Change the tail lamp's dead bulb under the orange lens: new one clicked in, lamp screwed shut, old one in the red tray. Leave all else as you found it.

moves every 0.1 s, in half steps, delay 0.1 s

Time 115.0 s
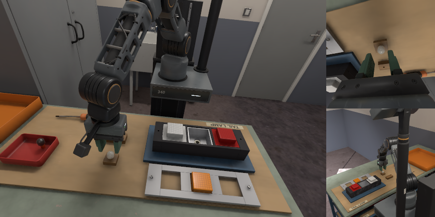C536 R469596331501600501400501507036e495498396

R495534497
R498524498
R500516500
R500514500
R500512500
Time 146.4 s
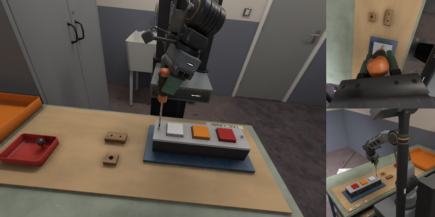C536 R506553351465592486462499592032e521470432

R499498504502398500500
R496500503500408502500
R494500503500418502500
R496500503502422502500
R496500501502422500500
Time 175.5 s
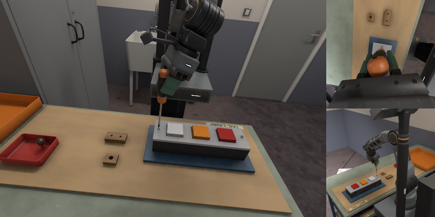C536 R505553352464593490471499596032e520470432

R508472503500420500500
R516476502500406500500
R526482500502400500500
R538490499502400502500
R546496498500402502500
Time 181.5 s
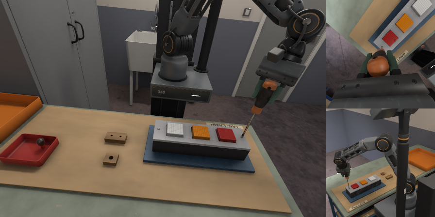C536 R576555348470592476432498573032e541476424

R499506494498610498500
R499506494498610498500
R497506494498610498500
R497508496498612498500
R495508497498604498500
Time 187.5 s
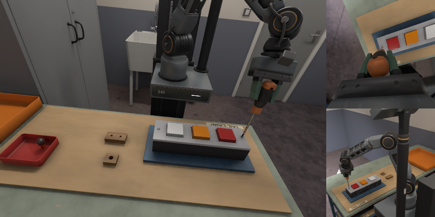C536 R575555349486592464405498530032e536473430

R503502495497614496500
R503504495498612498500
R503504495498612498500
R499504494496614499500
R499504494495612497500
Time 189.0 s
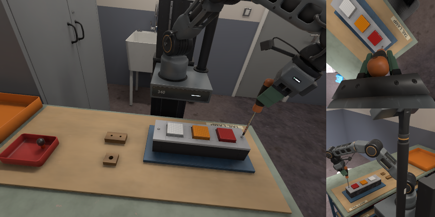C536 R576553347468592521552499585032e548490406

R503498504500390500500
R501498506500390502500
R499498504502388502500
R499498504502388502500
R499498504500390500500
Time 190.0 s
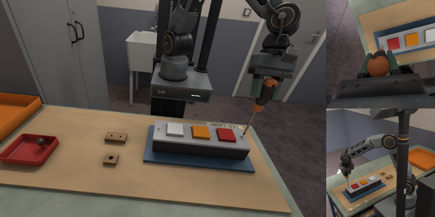C536 R575553349497593462400499504032e534472431

R496500499500416502500
R496500499500418502500
R496500499500418502500
R496500499500416502500
R497500496500412502500
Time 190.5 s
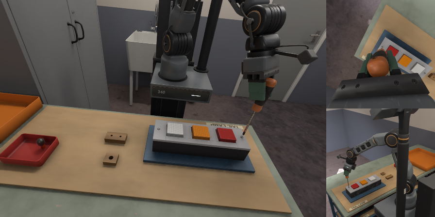C536 R574553348525593471426499432032e529471433

R497500496500408500500
R497500496500400500500
R499500496500392500500
R499502496500390502500
R499502496500394502500
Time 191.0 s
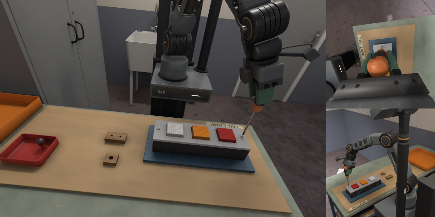C536 R573553347538592503511499401032e530474422

R501500496500412500500
R502500498500436500500
R500500500500466500500
hold
R498500500500498500500
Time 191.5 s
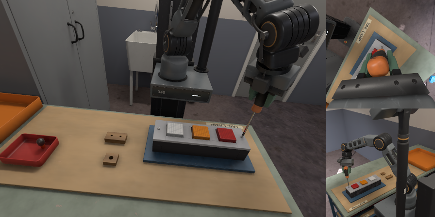C536 R574553347529592524565499424032e533481411

R500500500
hold
hold
R500504500
R500510502
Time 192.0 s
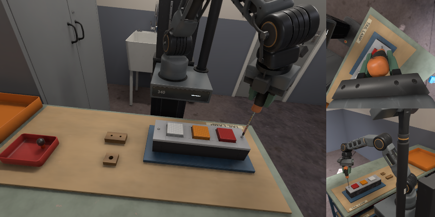C536 R574553347529593524566499425032e533481411

R500512502
R500510500500506500500
R498506500500528500500
R498506500500556500500
R500506502500584500500
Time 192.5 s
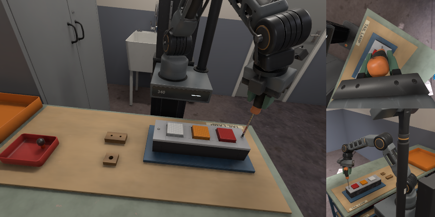C536 R574555347533592520554499416032e533480412

R501506504500604500500
R501506504500612500500
R503504504500612500500
R502504502500600500500
R502504502500592500500
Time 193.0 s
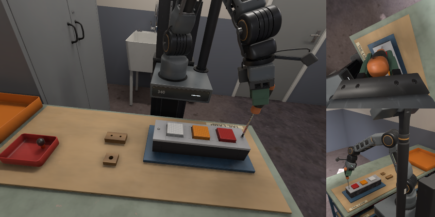C536 R574555348535592484462498407032e529473426

R502504502500588498500
R504504501500582498500
R504504499502580498500
R504504499502582498500
R506504499500582498500
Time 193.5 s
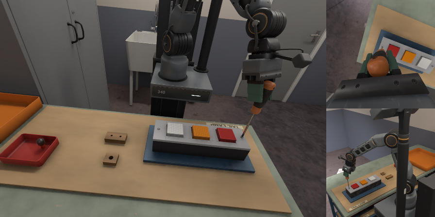C536 R574555348513592464407498462032e531471433

R506504501500586498500
R506504499499598496500
R504504497499608496500
R503504495499612496500
R503504495497612496500
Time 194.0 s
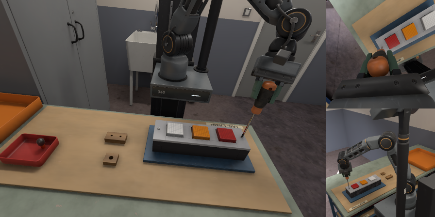C536 R575555348479592468413497549032e538474428

R503504495497614496500
R503504495497614496500
R501504496496614499500
R499504496496612499500
R497504494496612499500
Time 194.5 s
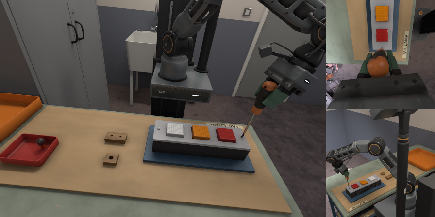C536 R576555347461592502501498600032e548484414

R497504494498608498500
R497504496498592498500
R498504498496568501500
R500496498498536500500
R500488498498504500500
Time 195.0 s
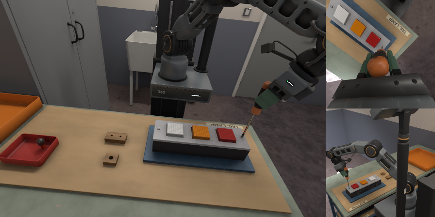C536 R575555347474592529573499568032e547491404

R502486500498472500500
R503490504500446500500
R503498504500418500500
R502498502500398500500
R501498504500390500500
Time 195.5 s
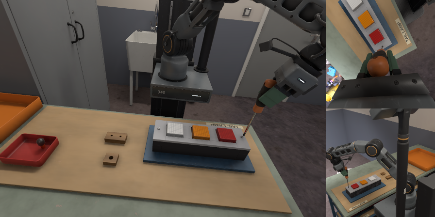C536 R576553347464592514534499594032e548488408

R501498504500388502500
R499498504500390502500
R499498506502390500500
R499498504502388500500
R499498504500390502500
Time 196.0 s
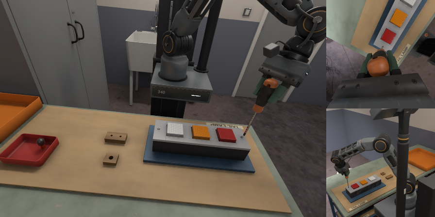C536 R576553348470592476435499576032e543478421

R496500503500390502500
R494500503502390500500
R494498501500402500500
R496498501500412502500
R498500500500418502500
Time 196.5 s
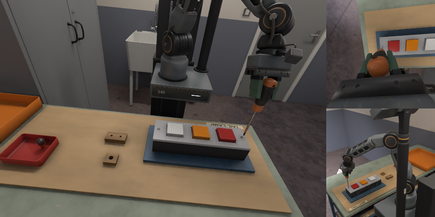C536 R575553349504592462401499488032e533471432

R498500498500420502500
R495500497500418502500
R495500497500418502500
R497500496500414500500
R498500498500408500500
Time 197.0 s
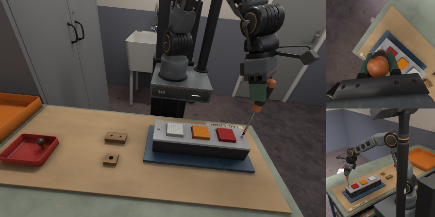C536 R574553348529592475437499422032e529471432

R498500498500400500500
R499500496500392502500
R499502494500390502500
R499502496500392500500
R500500498500410500500
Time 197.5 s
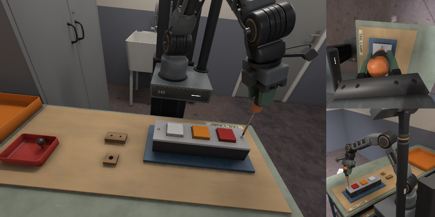C536 R574553347537592510529499404032e530476419

R502500498500432500500
R502500500500462500500
R500500500
hold
hold
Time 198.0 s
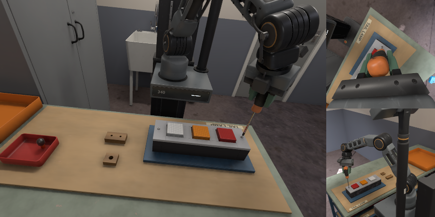C536 R574553347530592524566499425032e533481411

R500504500
R500510500
R500512500
R500510500500504500500
R498506500500526500500
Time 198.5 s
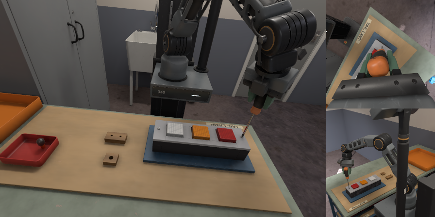C536 R574555347530592524565499424032e533481410

R498506502500552500500
R499506504500580500500
R501506504500602500500
R501506504500612500500
R503504504500612502500
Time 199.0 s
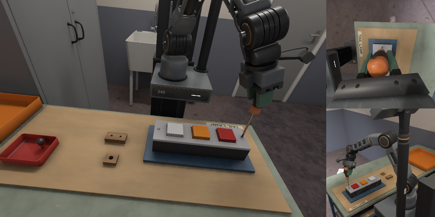C536 R573555348539592500504498400032e530476419

R502504502500604500500
R502504502500594500500
R502504502500586498500
R504504501500582498500
R504504499502582498500
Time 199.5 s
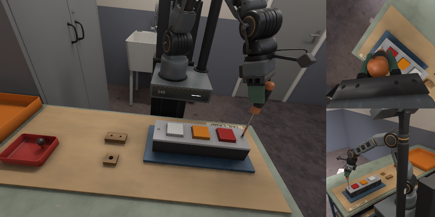C536 R574555348524592470424498435032e529471431

R504504499502582498500
R504504499500582498500
R504504501500586498500
R504504499499596496500
R506504497499606496500
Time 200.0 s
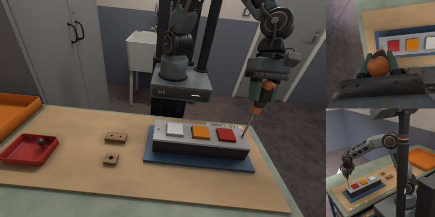C536 R575555349494592462400498509032e534472431

R505504495499610496500
R503504495499614496500
R501504496497614496500
R501504496496612499500
R501504496496614499500
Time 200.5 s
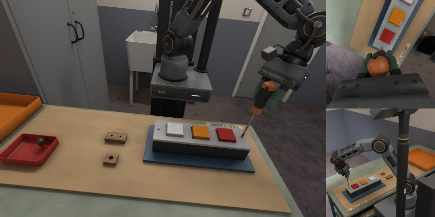C536 R575555348464592485457498590032e544479420

R499504494498614498500
R499504494498612498500
R497504496496612499500
R498504498496594499500
R498504498498572500500
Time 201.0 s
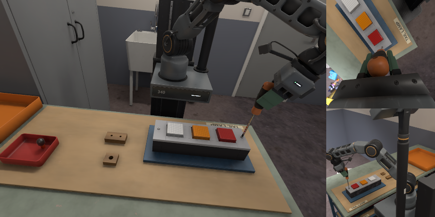C536 R575555347469592523556498583032e548490406

R500498498498538500500
R500490498498506500500
R500486500498476500500
R502490502498450500500
R503496504500420500500
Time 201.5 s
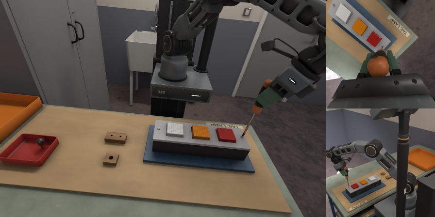C536 R575553347471592526565499576032e547491405

R503496504500400500500
R501498504500390502500
R501498504500388502500
R501498504502388500500
R501498504502388500500
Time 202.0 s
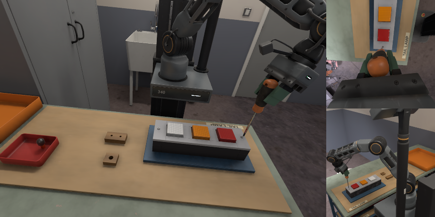C536 R576553347463592491474499597032e547483415

R499498504500390502500
R497498505500390502500
R497500505502388500500
R496500503502390500500
R496498501500400500500
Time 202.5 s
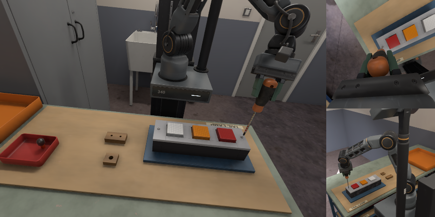C536 R575553349489593463403499526032e537473429

R496498499500410502500
R496500499500416502500
R496500499500418502500
R496500499500420500500
R496500499500418500500
